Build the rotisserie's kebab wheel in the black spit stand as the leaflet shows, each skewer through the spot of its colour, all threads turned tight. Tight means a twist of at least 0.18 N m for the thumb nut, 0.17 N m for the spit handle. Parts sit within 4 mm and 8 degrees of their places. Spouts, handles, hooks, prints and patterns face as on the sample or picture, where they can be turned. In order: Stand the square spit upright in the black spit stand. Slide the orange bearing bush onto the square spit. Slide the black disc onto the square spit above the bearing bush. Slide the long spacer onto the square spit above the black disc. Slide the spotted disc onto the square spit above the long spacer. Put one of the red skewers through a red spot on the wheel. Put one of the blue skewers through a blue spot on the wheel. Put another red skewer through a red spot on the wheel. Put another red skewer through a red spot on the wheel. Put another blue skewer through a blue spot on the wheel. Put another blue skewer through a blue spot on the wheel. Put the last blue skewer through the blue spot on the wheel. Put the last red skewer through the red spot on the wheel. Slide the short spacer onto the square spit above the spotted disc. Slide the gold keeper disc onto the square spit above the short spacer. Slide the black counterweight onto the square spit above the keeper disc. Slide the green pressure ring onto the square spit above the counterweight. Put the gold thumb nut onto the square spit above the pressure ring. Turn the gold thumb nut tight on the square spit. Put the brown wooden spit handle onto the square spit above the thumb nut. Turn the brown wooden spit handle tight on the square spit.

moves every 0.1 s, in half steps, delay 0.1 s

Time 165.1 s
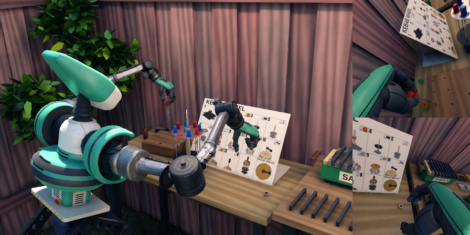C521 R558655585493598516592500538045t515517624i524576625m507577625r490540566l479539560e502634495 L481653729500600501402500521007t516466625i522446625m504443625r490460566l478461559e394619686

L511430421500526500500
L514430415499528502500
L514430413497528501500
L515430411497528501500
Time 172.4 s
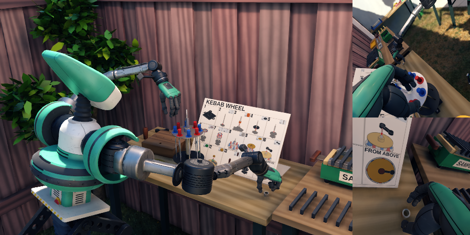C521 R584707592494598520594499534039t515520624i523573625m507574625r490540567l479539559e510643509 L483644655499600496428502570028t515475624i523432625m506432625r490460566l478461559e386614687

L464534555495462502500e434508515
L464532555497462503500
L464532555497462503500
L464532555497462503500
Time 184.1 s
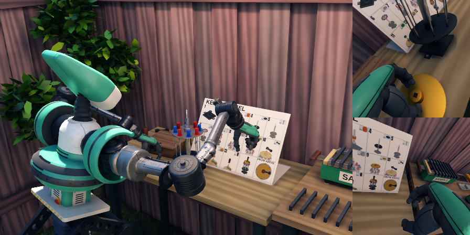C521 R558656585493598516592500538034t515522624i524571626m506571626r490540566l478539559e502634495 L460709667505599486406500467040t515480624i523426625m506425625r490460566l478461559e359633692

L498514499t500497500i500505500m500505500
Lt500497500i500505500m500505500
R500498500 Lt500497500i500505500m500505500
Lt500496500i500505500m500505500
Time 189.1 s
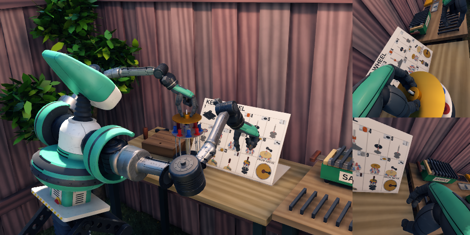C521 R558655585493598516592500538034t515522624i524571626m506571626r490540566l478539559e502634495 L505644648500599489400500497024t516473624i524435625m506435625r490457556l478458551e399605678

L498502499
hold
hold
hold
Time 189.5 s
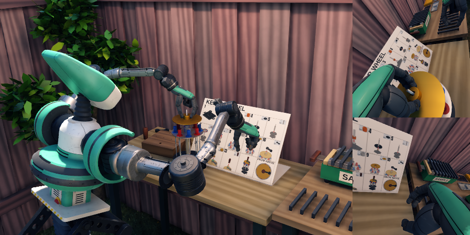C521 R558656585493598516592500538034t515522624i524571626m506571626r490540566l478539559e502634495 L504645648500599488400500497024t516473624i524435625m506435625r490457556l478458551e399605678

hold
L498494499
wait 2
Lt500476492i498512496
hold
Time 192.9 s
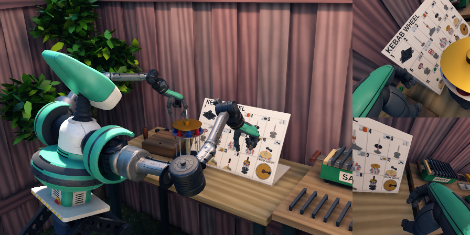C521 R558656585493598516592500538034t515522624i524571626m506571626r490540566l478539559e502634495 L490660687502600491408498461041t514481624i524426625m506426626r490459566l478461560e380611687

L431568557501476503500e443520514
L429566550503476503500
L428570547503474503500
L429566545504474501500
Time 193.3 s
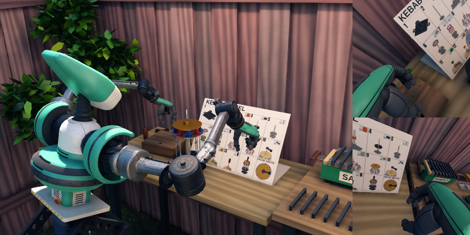C521 R558656585493598516592500538034t515522624i524571626m506571626r490540566l478539559e502634495 L476674699502600493417498445041t514481624i524426625m506426626r490459566l478461560e369615689

L431566544501476503500
L444552534501482503500
L461536523501488503500
L480518512
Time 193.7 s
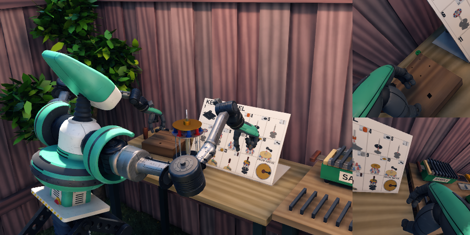C521 R558655585493598516592500538034t515522624i524571626m506571626r490540566l478539559e502634495 L464686707503600494426498433041t514481624i524426625m506426626r490459566l478461560e360621690

L494506504500498500500
hold
hold
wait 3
L500500500
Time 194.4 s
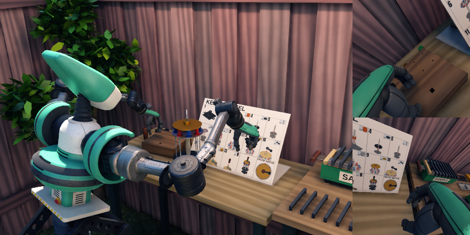C521 R558656585493598516592500538034t515522624i524571626m506571626r490540566l478539559e502634495 L462688708503600494427498431041t514481624i524426625m506426626r490459566l478461560e359621690

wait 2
R498492499e498492499 L501492498e497514503
R498476499501500498500e498484499 L501476498e490532503
R496456499e499478502 L498456499e485540501
R497452497e500478504 L496452500e490532498
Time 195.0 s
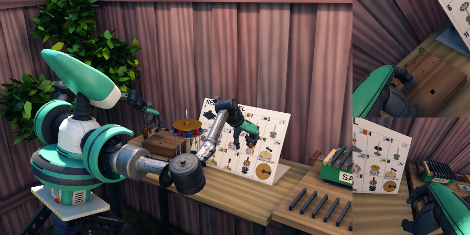C521 R558651585494598517592499538034t515522624i524571626m506571626r490540566l478539559e502632495 L463683708502600494427498432041t514481624i524426625m506426626r490459566l478461560e358626691

R499458497e500476506 L497458501e494516493
R500462500e500470506 L500462500e499508491
R502464501e498466506 L500464500e502508490
R501472503e500472506 L500474500e504516489
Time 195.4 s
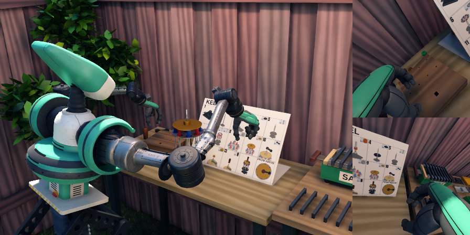C521 R558642585494598517592499538034t515522624i524571626m506571626r490540566l478539559e502625496 L462674708503600495427498432041t514481624i524426625m506426626r490459566l478461560e357629689

R501490503499500502500e500486506 L500492500e505528487
R501502503 Le504526491
L500506500
hold
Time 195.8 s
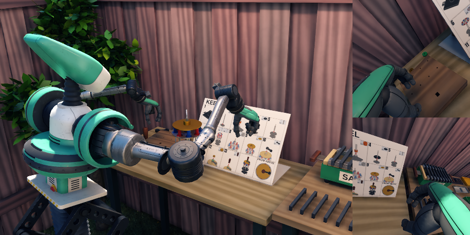C521 R558641585493598516592500538034t515522624i524571626m506571626r490540566l478539559e502624497 L462673708503600494427498432041t514481624i524426625m506426626r490459566l478461560e358633688

L500496500500498500500
hold
B503498500
B509493500
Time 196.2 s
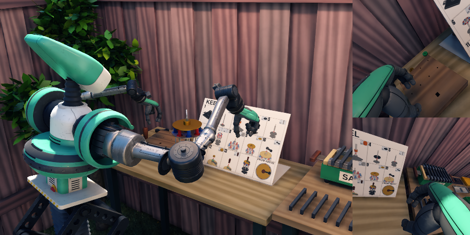C521 R558641585493598516592500538034t515522624i524571626m506571626r490540566l478539559e502624497 L462673708503600494428498431041t514481624i524426625m506426626r490459566l478461560e359633688

B517487500
B524481500
B531476500
B535472500
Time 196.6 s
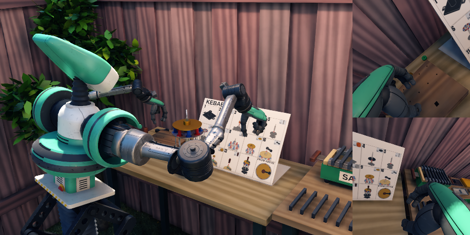C521 R570641586493598516592500538034t515522624i524571626m506571626r490540566l478539559e514624498 L474673709503600494428498431041t514481624i524426625m506426626r490459566l478461560e370633689

B537471501
B538471501
B537471500
B535473500
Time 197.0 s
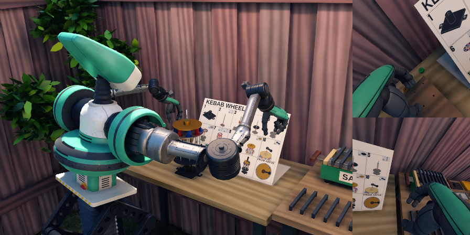C521 R590641588493598516592500538034t515522624i524571626m506571626r490540566l478539559e534624499 L494673711503600494428498431041t514481624i524426625m506426626r490459566l478461560e390633690

B531476500
B525481500
B518486500
B510492501
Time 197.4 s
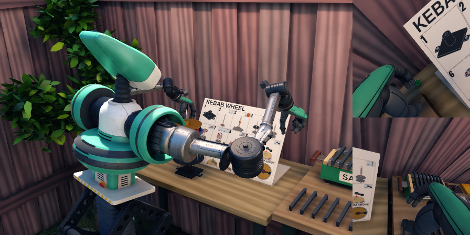C521 R604641589493598516592500538034t515522624i524571626m506571626r490540566l478539559e548624501 L508673712502600494428498431041t514481624i524426625m506426626r490459566l478461560e404633691

hold
hold
hold
hold
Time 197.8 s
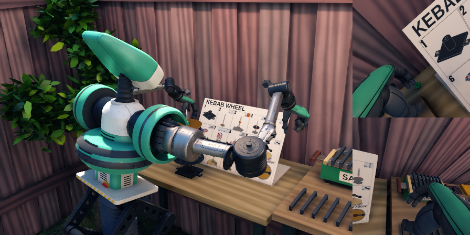C521 R604640589493598516592500539034t515522624i524571626m506571626r490540566l478539559e549624501 L508673712503600495428498431041t514481624i524426625m506426626r490459566l478461560e404633691

hold
L488510521500494500500t501498500i500503500m500503499
L470520544502486501500t501495500i500505500m500505499
L454532568502478501500m500504500
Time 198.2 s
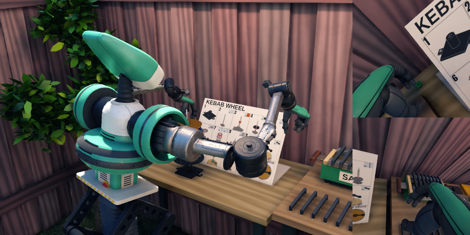C521 R605641589493598516592500539034t515522624i524571626m506571626r490540566l478539559e549624501 L506675716502600495431498427036t515480624i524428625m506428625r490459566l478461560e402633691

L448538579502474501500t500496500i500502500m500502500l501500499
L443542585501470503500t501489498i499505499m500505499r500500498l501500498
L443542585503470503500t500499500i500501500m500501500r500501500l501500500
L443544587504470501500i500499500m500499500l500500501
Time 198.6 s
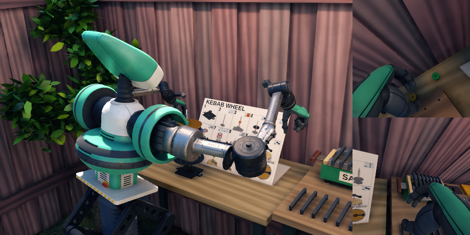C521 R604641589493598516592500539034t515522624i524571626m506571626r490540566l478539559e549624501 L495683734502600496447498415024t516471623i523433625m506433625r490460565l479461559e398635690

L441544586504472501500r500500501l500500501e492502499
L443544585504472501500e498502499
L443542585504470501500
L444546583502470501500
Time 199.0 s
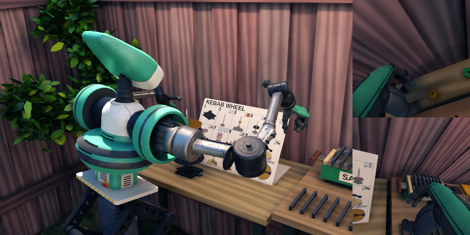C521 R604641589493598516592500539034t515522624i524571626m506571626r490540566l478539559e549624501 L483693752502600498466499406030t515476624i524430625m506430625r490460566l479461560e398636690

L444546583502472501500
L444546583503472503500
L449542577503474503500
L464540555504480501500
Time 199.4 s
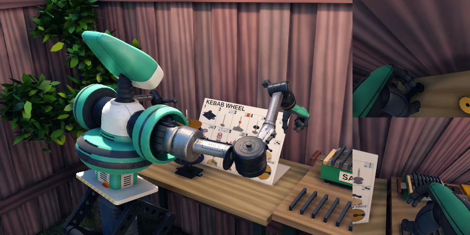C521 R604641589493598516592500538034t515522624i524571626m506571626r490540566l478539559e549624501 L472702769501600499485499401030t515476624i524430625m506430625r490460566l479461560e403640690

L480536531504486501500
L493522512
L499508502
hold
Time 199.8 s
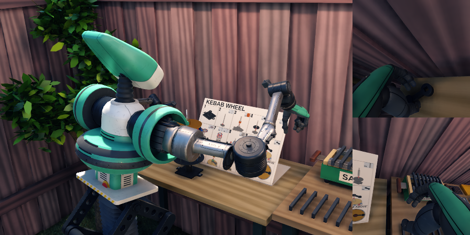C521 R605641589493598516592500539034t515522624i524571626m506571626r490540566l478539559e549624501 L469707774500600501491501400030t515476624i524430625m506430625r490460566l479461560e407642690

hold
L499518502501500498500t500497500i500502500m500502500
L499534502t500495500i500505500m500504500
L500528500t500495500m500504500
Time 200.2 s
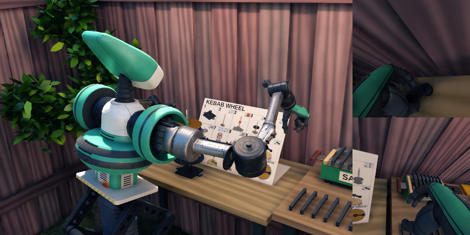C521 R604641589493598516592500539034t515522624i524571626m506571626r490540566l478539559e549624501 L469711774501600501491501400026t515473624i524432625m506432625r490460566l479461560e408643689

Lt500496500i500505500m500504500
Lt500496500i500505500m500504500
L500498500i500505500m500504500
Lt500496500i500505500m500504500
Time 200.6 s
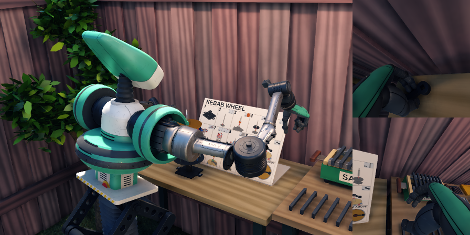C521 R604641589493598516592500539034t515522624i524571626m506571626r490540566l478539559e549624501 L469712774501600501491501400015t515468624i524439625m506437625r490460566l479461560e408644689

Lt500496500i500505500m500504500
Lt500496500i500505500m500504500
Lt499500500i500502500m500505500
Li500500499m500505500
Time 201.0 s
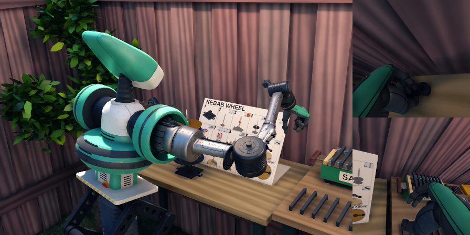C521 R604641589493598516592500539034t515522624i524571626m506571626r490540566l478539559e549624501 L469712774501600501491501400010t515466625i524442626m506441625r490460566l479461560e408644689

Lt500495499i499503499m500501499
Lt501487496i499506498m500502498r500500498l500500498
Lt502481494i498509498m500505497r500500497
Lt502482494i498509497m499507497l501500497
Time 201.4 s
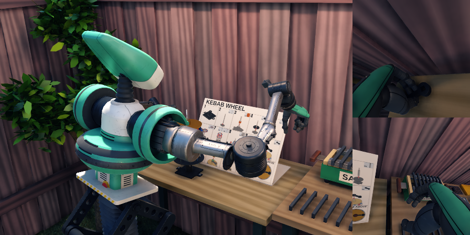C521 R604641589493598516592500539034t515522624i524571626m506571626r490540566l478539559e549624501 L469712774501600501491501400007t515465624i524443626m507442625r490460565l479461558e408644689

Li498510497r500500497
Lr500500497l501499497
Lr500500497
Li498509496r500500497l500500498
L500496500500502500500r500500497l500500498
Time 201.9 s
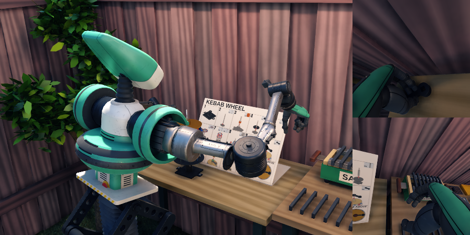C521 R604641589493598516592500539034t515522624i524571626m506571626r490540566l478539559e549624501 L469712774501600501491501400007t515465624i524444626m506442625r490460561l479460555e408644689

L502476494500506500500
L505454487500512500500r500499498l500499498e472476506
L508448473500524500500e457470505
L511454461500534500500
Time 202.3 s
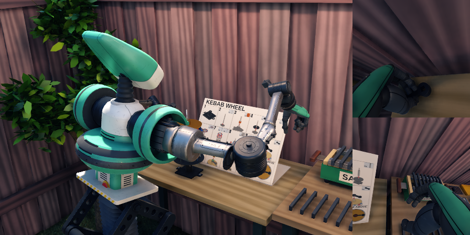C521 R605641590493598516592500539034t515522624i524571626m506571626r490540566l478539559e549624501 L470706772501600501485501401007t515465624i523444625m506442625r491460558l479460552e403640690

L513460456498538499500r499499499l500499499
L515462455498540499500
L515462455498542499500
L515462455500542500500r500499499
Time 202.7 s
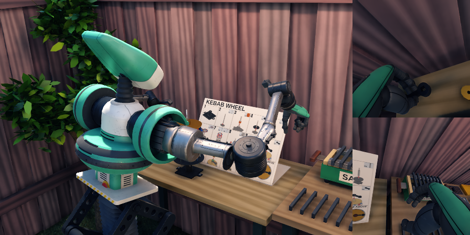C521 R604641589493598516592500539034t515522624i524571626m506571626r490540566l478539559e549624501 L472699763501600501459501409007t515465624i523444625m506442625r490459557l478458551e394636689

L515462455500540500500
L515462455498540499500
L515462455498540499500
L514462454498540499500
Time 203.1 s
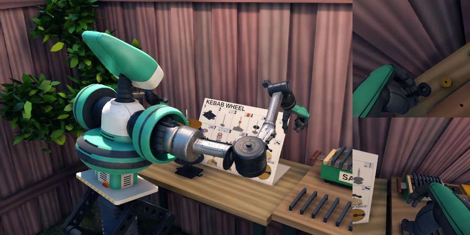C521 R604641589493598516592500539034t515522624i524571626m506571626r490540566l478539559e549624501 L475691753501600501434501425007t515465624i523444625m506442625r490458556l478458551e388633688

L514462454498540499500
L515460455500540500500
L515462455500542500500
L515462455498542499500
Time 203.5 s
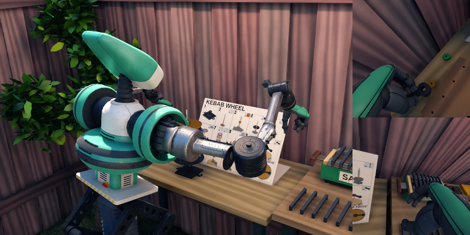C521 R604641589493598516592500539034t515522624i524571626m506571626r490540566l478539559e549624501 L478683744501600501415501447007t515465624i523444625m506442625r490458556l478458551e385631687

L515462455498540499500
L516462453500540500500
L514462454500540500500
L514462454498540499500
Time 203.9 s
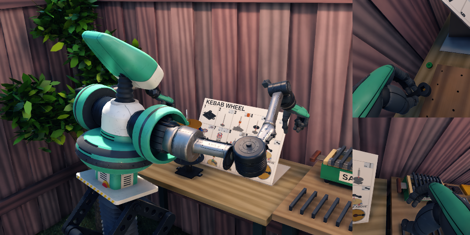C521 R604641590493598516592500539034t515522624i524571626m506571626r490540566l478539559e549624501 L482676734501600501404501474007t515465624i523444625m506442625r490458556l478458551e385630687

L515462455498540499500
L516462453498540499500e513494505
L514462454500540500500e515492506
L514462454500540500500e519494507
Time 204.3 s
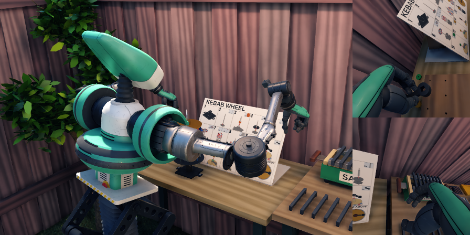C521 R604641590493598516592500539034t515522624i524571626m506571626r490540566l478539559e549624501 L485668724501600500400501502007t515465624i523444625m506442625r490458556l478458551e387629688

L514464452499540502500e525500508
L516464453499540502500e527498508
L515462455498540499500
L514464454498540499500
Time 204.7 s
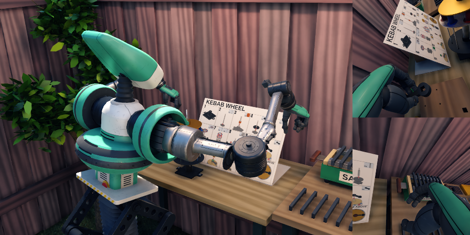C521 R604641589493598516592500539034t515522624i524571626m506571626r490540566l478539559e549624501 L488661715500600500405500531007t515465624i523444625m506442625r490458556l478458551e392629690

L515462455500540500500
L515462455500540500500
L515462455500540500500
L514462454499540502500
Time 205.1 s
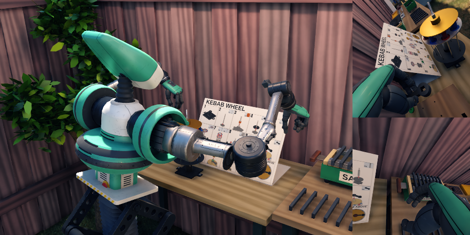C521 R604641589493598516592500539034t515522624i524571626m506571626r490540566l478539559e549624501 L491654705501600500418500557007t515465624i523444625m506442625r490458556l478458551e400628692

L514462452499540502500
L514464452498540499500
L516466453498540499500
L516466453500540500500e549488502
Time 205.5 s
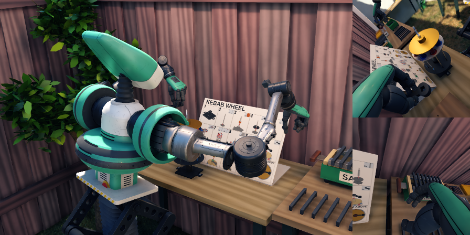C521 R605641589493598516592500539034t515522624i524571626m506571626r490540566l478539559e549624501 L494646695500600500438500578007t515465624i523444625m506442625r490458556l478458551e409627692

L515468450500540500500t504483494i498510496r500499499e547484501
L515470450500540500500
L516474448500540500500
L516474448500540500500
